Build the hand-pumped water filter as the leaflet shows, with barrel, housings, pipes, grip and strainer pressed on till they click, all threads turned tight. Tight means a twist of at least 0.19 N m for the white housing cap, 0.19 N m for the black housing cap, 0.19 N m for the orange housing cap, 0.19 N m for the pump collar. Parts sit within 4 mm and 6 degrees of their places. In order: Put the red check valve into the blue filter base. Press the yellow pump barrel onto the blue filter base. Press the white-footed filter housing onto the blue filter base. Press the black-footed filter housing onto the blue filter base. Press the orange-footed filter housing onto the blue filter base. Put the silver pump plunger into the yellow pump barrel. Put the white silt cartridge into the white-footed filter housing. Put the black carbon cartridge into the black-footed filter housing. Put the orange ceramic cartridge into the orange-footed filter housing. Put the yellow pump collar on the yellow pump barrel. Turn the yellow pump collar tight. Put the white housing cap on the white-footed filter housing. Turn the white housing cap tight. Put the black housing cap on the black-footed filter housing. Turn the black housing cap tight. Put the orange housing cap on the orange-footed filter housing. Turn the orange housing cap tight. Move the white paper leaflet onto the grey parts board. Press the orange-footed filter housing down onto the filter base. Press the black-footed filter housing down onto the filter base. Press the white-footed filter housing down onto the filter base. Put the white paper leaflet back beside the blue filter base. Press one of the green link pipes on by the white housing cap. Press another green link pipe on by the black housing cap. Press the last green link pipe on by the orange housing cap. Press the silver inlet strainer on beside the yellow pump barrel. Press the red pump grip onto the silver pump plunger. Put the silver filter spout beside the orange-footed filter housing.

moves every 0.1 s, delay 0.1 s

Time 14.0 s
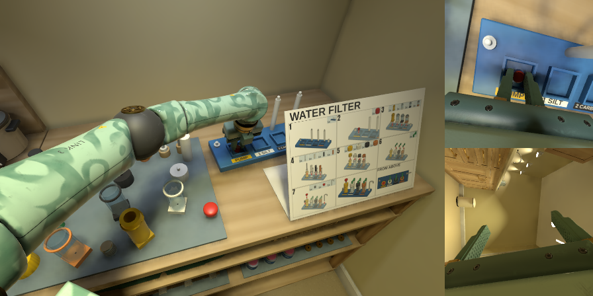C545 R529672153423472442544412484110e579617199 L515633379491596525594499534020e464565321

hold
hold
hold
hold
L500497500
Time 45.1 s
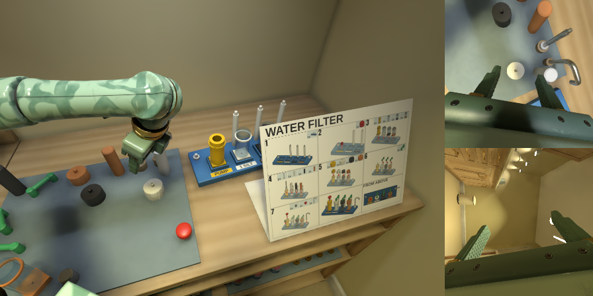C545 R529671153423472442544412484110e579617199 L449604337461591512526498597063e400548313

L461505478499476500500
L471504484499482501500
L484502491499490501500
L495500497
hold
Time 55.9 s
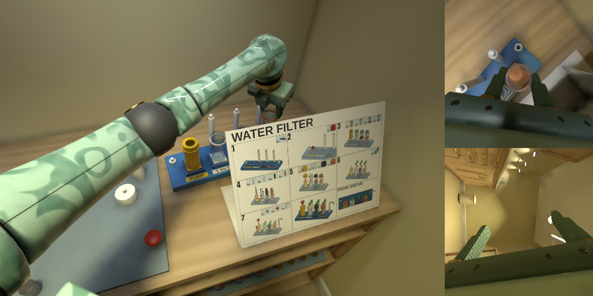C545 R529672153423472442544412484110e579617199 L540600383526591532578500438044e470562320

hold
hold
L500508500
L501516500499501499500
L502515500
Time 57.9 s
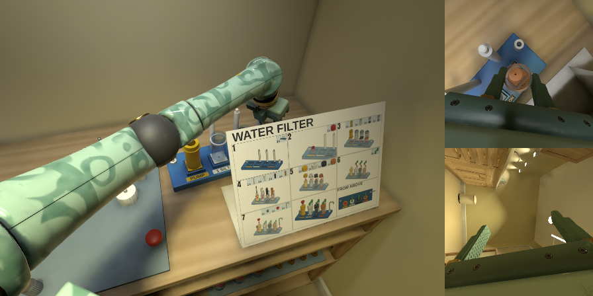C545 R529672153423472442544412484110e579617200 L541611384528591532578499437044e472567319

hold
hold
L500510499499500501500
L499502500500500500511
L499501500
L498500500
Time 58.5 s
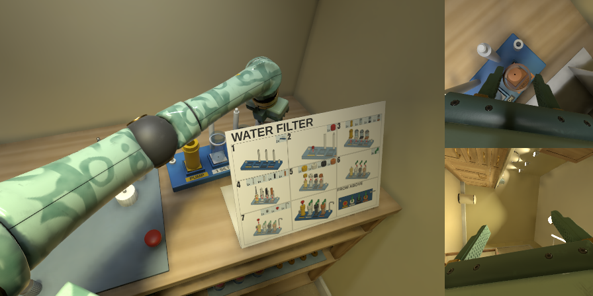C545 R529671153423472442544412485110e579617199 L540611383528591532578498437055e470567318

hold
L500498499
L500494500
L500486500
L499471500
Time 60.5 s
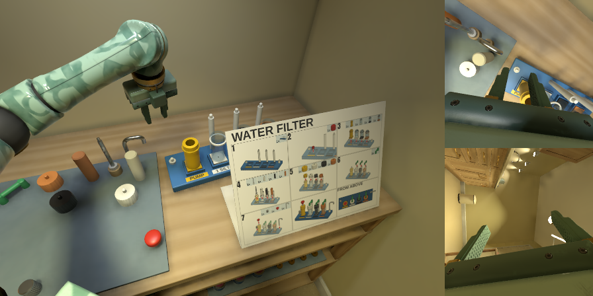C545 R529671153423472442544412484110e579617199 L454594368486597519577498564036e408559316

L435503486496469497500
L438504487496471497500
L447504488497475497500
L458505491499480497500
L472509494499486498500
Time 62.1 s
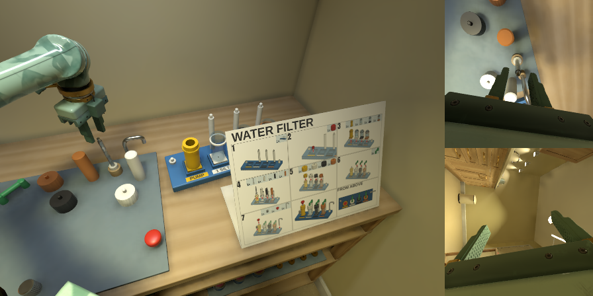C545 R529671153423472442544412484110e579617199 L416603359488599503524500597036e383552297

L501522500
L501521500
L500515499
L499509499
L500505500
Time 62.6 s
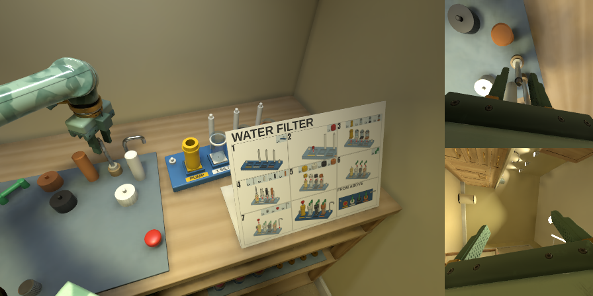C545 R529671153423472442544412484110e579617199 L417613359488599503524500597036e384556296

L500501500
hold
L500499500500500500471
hold
L500500500
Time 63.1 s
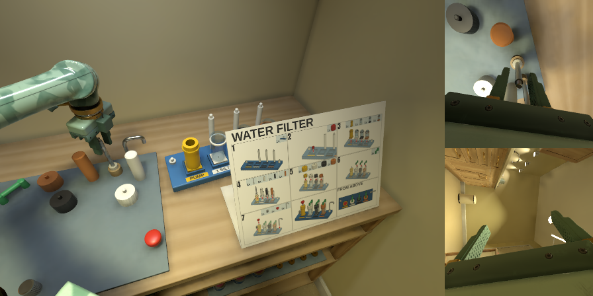C545 R529671153423472442544412484110e579617199 L417614359488599503524500597018e384556296

hold
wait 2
L500497500
L500493500
L500489500
L500487499
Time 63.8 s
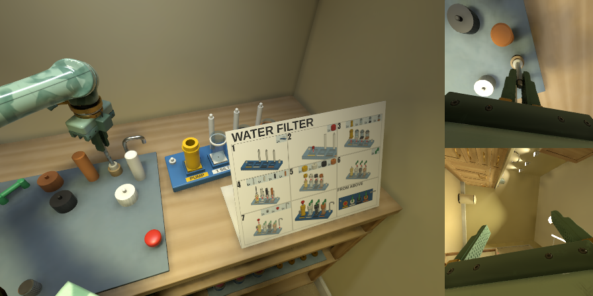C545 R529671153423472442544412484110e579617199 L417612359488599503524500597011e384555296

L500483500
L500478500
L503471499
L507462499
L511452500500499500500
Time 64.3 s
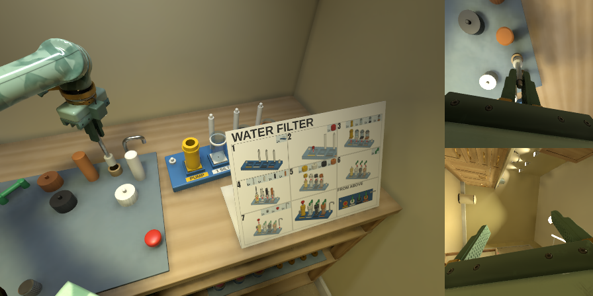C545 R529671153423472442544412484110e579617199 L417599359488599503524500597011e384551298

L516447500
L524449500
L533457500500499500500e518477520
L546474500500498500500e521474521
L556491499500498500500e527480523
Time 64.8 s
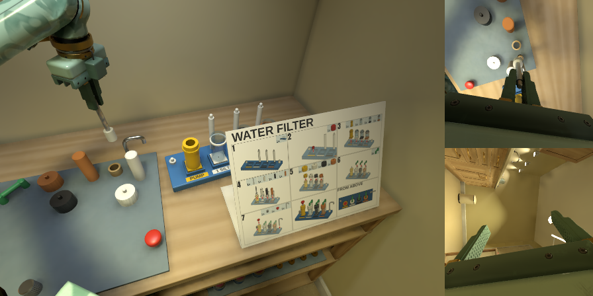C545 R529672153423472442544412484110e579617199 L428576359487599503523500597011e390543305

L560499499500498500500e531487524
L560500499
L559501499500499499500
L557501500501498499500
L549501499501498500500
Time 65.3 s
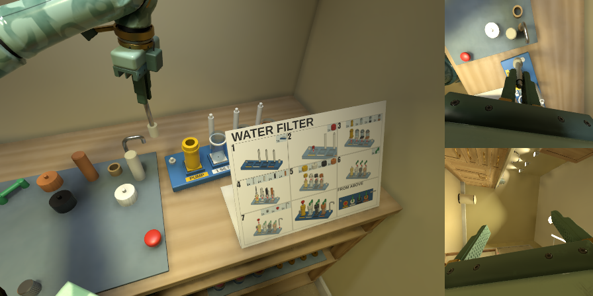C545 R529671153423472442544412484110e580616199 L460573359487599503520500598011e408535318

L539501499
L528501500
L519500500500499499500
L510499499
hold
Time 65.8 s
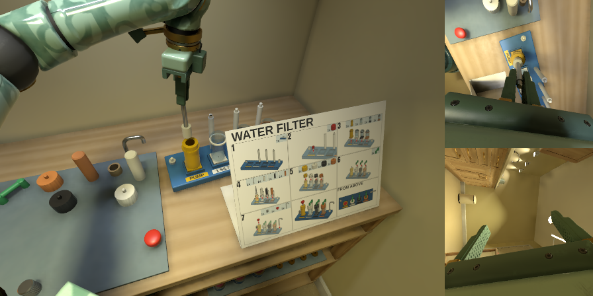C545 R529671153423472442544412484110e580616199 L480574358486599503517500599011e424533324

hold
L499500500
L500501500
L499508502
L497516504
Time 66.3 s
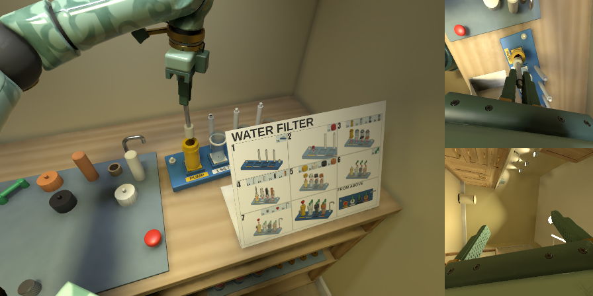C545 R529671153423472442544412484110e580616199 L480574358487599503517499599011e424533324

L497515503499500500500
L499510500
L501508499e500509500
L500508499
L500513500
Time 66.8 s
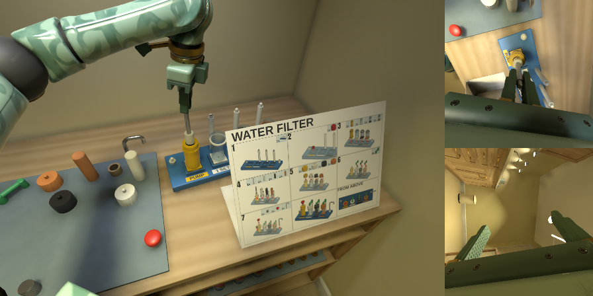C545 R529671153423472442544412484110e579617199 L480581360487599502517500599011e424538324

L500519500
L500522500
L500522499
L500521499
L500522499
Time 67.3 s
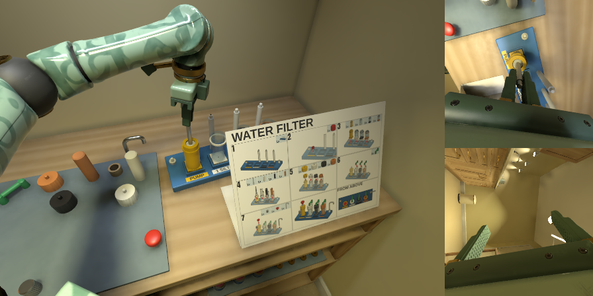C545 R529672153423472442544412484110e579617199 L480593360487599502517500599011e423547324

L500522500
L500521500
L500516499
L500510499
L500504500
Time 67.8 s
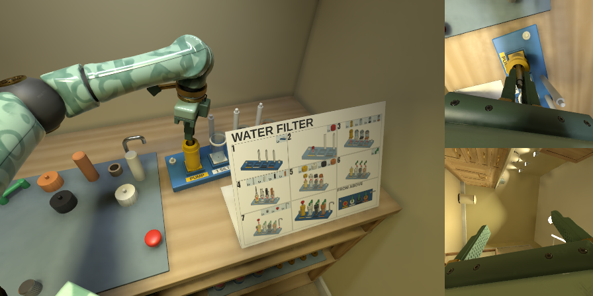C545 R529672153423472442544412484110e579617199 L480603359487599502517500599011e423553323

hold
hold
L500501499500500501511
hold
L499501500500500500500
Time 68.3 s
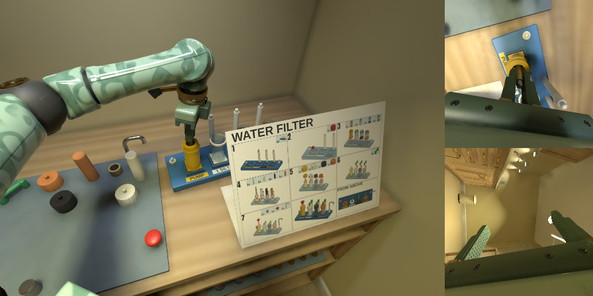C545 R529672153423472442544412484110e579617199 L480604359486599502517500599022e424553323

hold
L500496500
L500490499
L500480499
L500467500
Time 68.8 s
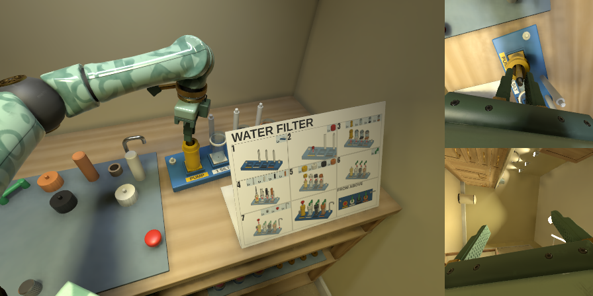C545 R529672153423472442544412484110e579617199 L480602359486599502517500599022e423552323

L490464499500507499500
L471472496499520498500e471494491
L456490494498529497500e458510483
L450513494497532496500
L449527494497534496530
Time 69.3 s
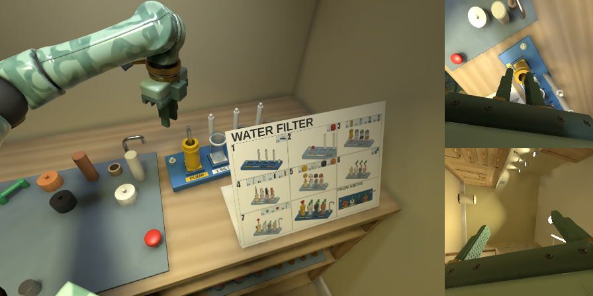C545 R529671153423472442544412484110e579617199 L466589358492600505548500588022e412548320

L449531493497534497500
L454528493497530498500
L463524494497525499500
L473519496498519500500
L481516497498513500500
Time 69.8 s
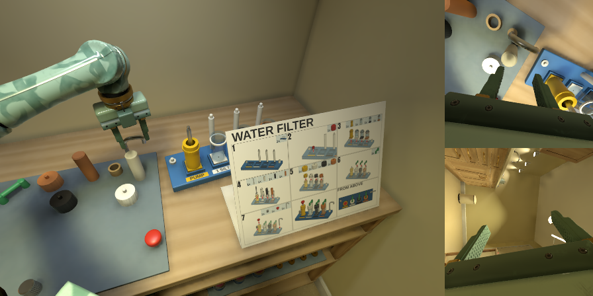C545 R529671153423472442544412484110e579617199 L442605355499600501587500550052e392558304

L489511498499507500500
L495504500500503500500
L499500500
hold
hold
L500507499499500499500
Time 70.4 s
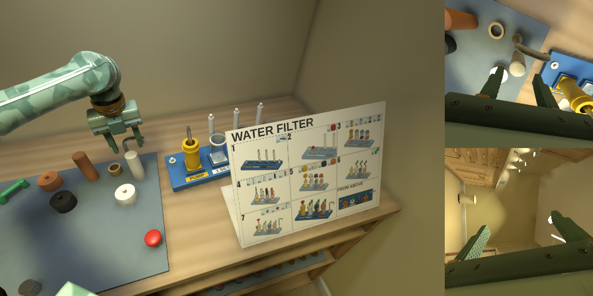C545 R529671153423472442544412484110e579617199 L438609354500600500591500541052e389559301

L500515498498499499500
L500516498
L500512499
L501509500
L501506500
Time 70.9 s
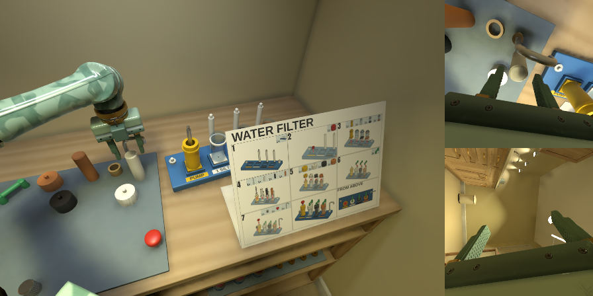C545 R529671153423472442544412484110e579617199 L438615354501600498591500542052e389561300

hold
hold
L500500499500500500473
hold
L500500500
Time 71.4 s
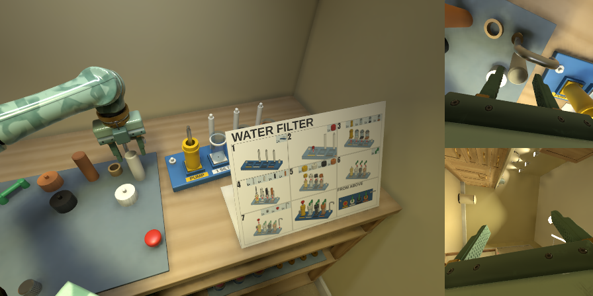C545 R529671153423472442544412484110e579617199 L438617354501600498591500542040e389562300

hold
hold
hold
L500488500
L500475500
L500461500
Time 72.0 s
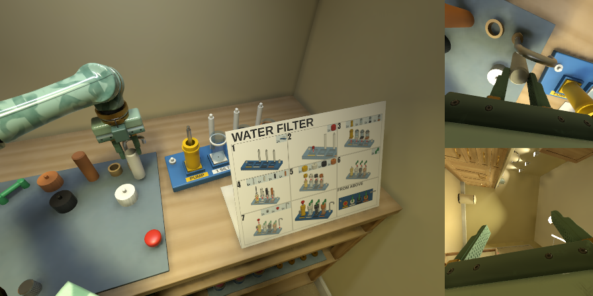C545 R529671153423472442544412485110e579617199 L438611354501600499591500542033e389560301

L500451499
L500445499
L501444501500500499500
L508447507
L516455515499501500500
